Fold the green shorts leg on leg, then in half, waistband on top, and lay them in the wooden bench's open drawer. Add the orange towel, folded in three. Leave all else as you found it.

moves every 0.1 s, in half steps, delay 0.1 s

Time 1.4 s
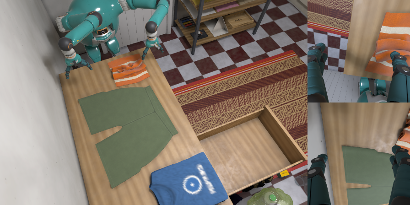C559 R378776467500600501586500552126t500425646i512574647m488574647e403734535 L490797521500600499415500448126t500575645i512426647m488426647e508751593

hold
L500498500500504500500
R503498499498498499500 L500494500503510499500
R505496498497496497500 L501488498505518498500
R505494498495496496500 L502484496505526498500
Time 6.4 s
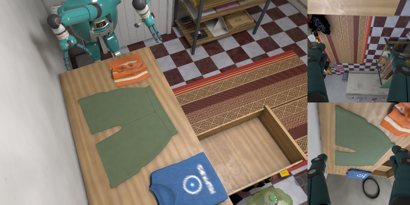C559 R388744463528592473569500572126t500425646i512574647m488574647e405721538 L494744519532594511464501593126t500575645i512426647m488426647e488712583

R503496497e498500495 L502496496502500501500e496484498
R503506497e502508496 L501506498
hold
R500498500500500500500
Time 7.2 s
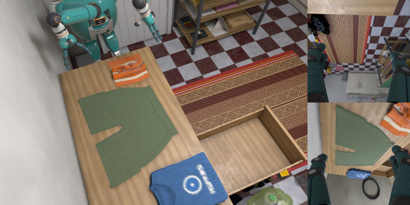C559 R388743463527593474569500572126t500425646i512574647m488574647e404721537 L494743519532594512464500593126t500575645i512426647m488426647e487709582

B501506499
B501508498
B502510498
B503513497
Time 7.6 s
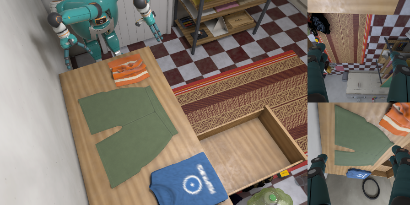C559 R389743464527593474569500572126t500425646i512574647m488574647e406721538 L496743519532594512464500593126t500575645i512426647m488426647e489709583

B503516496
B503518496
B503520496
B504522495
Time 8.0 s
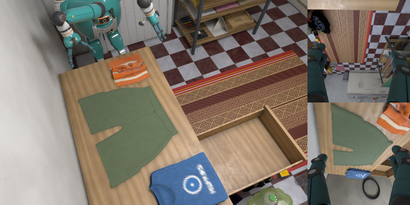C559 R394743466527593474570500571126t500425646i512574647m488574647e412721540 L501743520532594512465500594126t500575645i512426647m488426647e495709584

B504524494
B505526494
B505528494
B505529494
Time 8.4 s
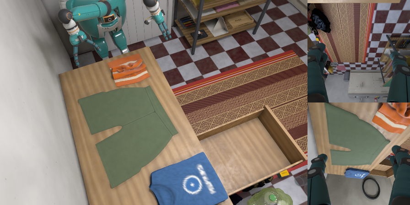C559 R402743469527593473571500570126t500425646i512574647m488574647e420721543 L510743522532594511467500594126t500575645i512426647m488426647e505709586

B506531493
B506533492
B506534492
B507535492
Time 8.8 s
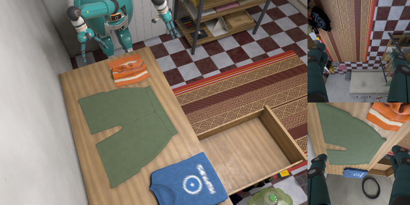C559 R411743474526593473573500569126t500425646i512574647m488574647e432721547 L520743524532594511469500595126t500575645i512426647m488426647e517709588

B507536492
B507537492
R500500500 B507538492
B507539491
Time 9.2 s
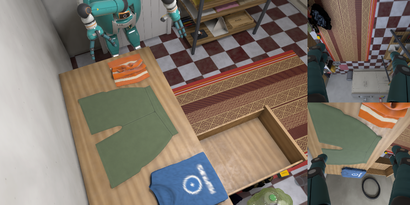C559 R423743479525593472574500567126t500425646i512574647m488574647e445721551 L533743526533594510471500596126t500575645i512426647m488426647e532709590

B507539491
B507539491
B507539491
B507539491
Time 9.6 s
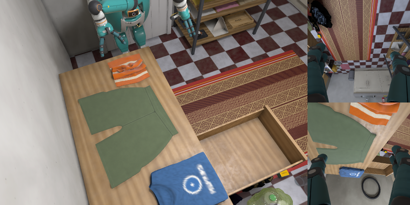C559 R436743484524593471576500565126t500425646i512574647m488574647e460721556 L547743528533594509474500596126t500575645i512426647m488426647e547709592

B508539491
B508539491
B507538492
B506537492
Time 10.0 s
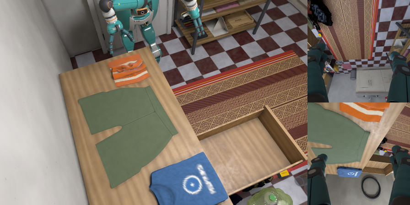C559 R449743488524593471578500563126t500425646i512574647m488574647e475721559 L561743529533594508477500597126t500575645i512426647m488426647e563709593

B506536492
B507536492
B507535492
B506533492
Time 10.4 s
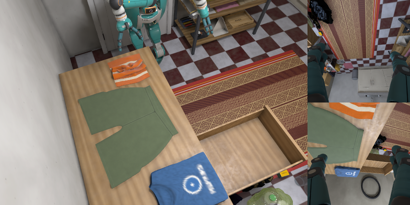C559 R461743492523593470579500561126t500425646i512574647m488574647e489721563 L575742531533594507479500598126t500575645i512426647m488426647e578709594

B506531493
B506530493
B505529493
B504527494
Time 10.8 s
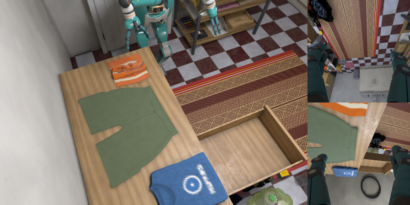C559 R471743495522593470581500559126t500425646i512574647m488574647e501721565 L586742531533594506481500598126t500575645i512426647m488426647e591709595

B504524495
B504522495
B504521495
B504519496
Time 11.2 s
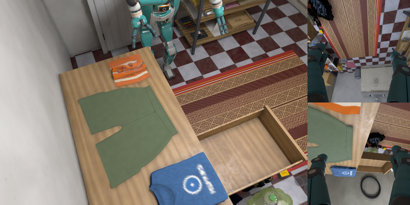C559 R480743498522593469582500557126t500425646i512574647m488574647e511721567 L595743532534594506483500599126t500575645i512426647m488426647e601709595

B503516496
B502514497
B502511497
B502509498
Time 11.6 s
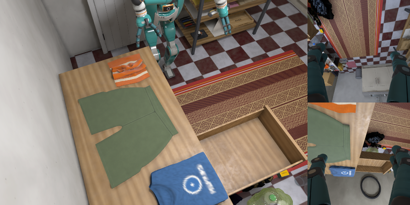C559 R486743499521593469583500556126t500425646i512574647m488574647e517721568 L601743532534594505484500599126t500575645i512426647m488426647e608709595

B501506499
B501504499
hold
B503502498
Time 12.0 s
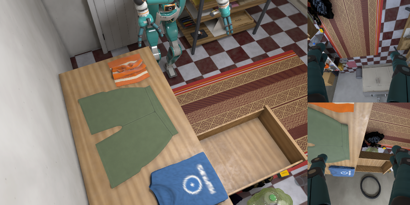C559 R488743500521593469583500556126t500425646i512574647m488574647e520721569 L604743532534594505485500599126t500575645i512426647m488426647e610709595

B509504494
B516507489
B522510485
B528512481
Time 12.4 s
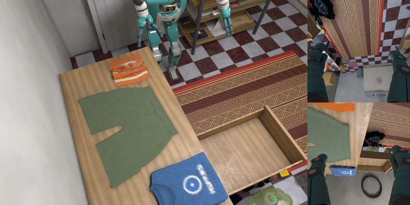C559 R487742498521593468584500554126t500425646i512574647m488574647e521721566 L604742527534594504486500599126t500575645i512426647m488426647e612709590

B534514477
B540516474
L502502496 B545518471
B549520467
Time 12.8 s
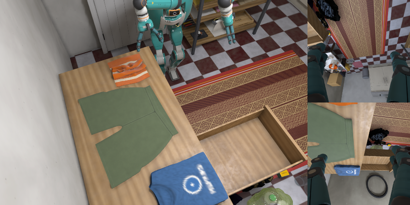C559 R487742487519593467587500549126t500425646i512574647m488574647e525721553 L605742509534594502493500600126t500575645i512426647m488426647e618709571

B553522464
B556523462
B560524460
B562525458
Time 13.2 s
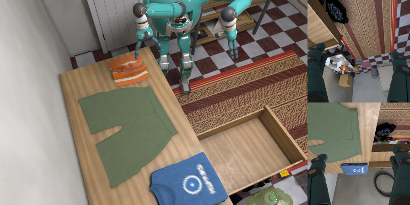C559 R485742471515593465592500539126t500425646i512574647m488574647e530721532 L605742480534594498504500600126t500575645i512426647m488426647e624709541

B564526457
B565526457
B566526456
B566526456
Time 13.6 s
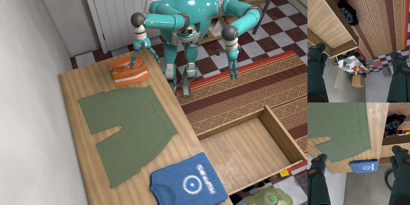C559 R481743452510593464596500526126t500425646i512574647m488574647e533721507 L601743445534594494517500599126t500575645i512426647m488426647e628709503

B565525456
B563525458
B561525459
B559524461
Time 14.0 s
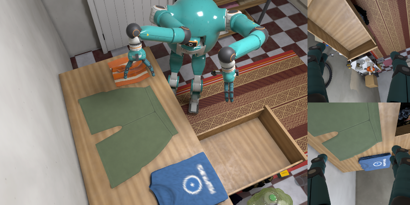C559 R473743433505593463599500513126t500425646i512574647m488574647e532721481 L591743410532594490530500595126t500575645i512426647m488426647e625709464

B555522463
B551520466
B547519468
B542517471
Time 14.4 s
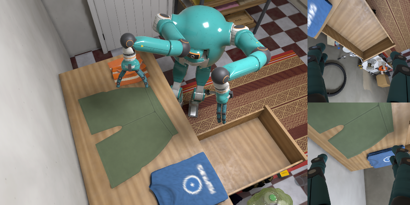C559 R465743418501593462600500502126t500425646i512574647m488574647e529721459 L579743381531594486541500591126t500575645i512426647m488426647e620709431

B537515475
B531513479
B525511483
B519509487
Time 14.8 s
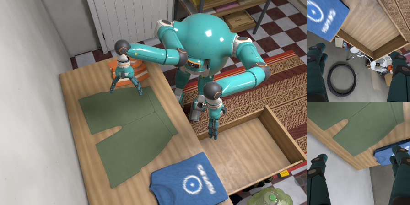C559 R458743408498593462600500494126t500425646i512574647m488574647e525721444 L569743362530594484548500588126t500575645i512426647m488426647e613709409

B513506492
B506503496
hold
hold
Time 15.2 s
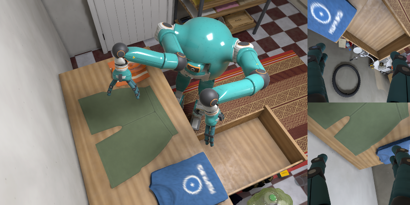C559 R456743405497593463600500491126t500425646i512574647m488574647e524721438 L565743356529594483551500586126t500575645i512426647m488426647e611709401

hold
hold
hold
hold
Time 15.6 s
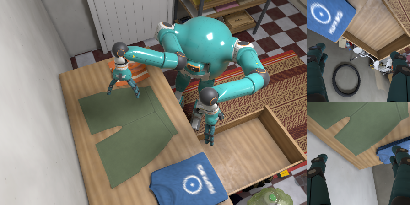C559 R456743406497593462600500491126t500425646i512574647m488574647e524721439 L565743357529594483551500586126t500575645i512426647m488426647e611709401

R500498500
R500498496497502501500
R498498490496506500500
R497498488496508500500
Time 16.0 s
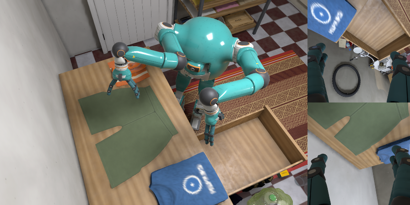C559 R456742405496592462600500490126t500425646i512574647m488574647e524721439 L565743357529594483551500586126t500575645i512426647m488426647e611709401

R495498487493508501500e500508496
R497496483491510500500e500514496 Le499504497
R497496479491512500500e500516496
R496492474488512501500e503514497
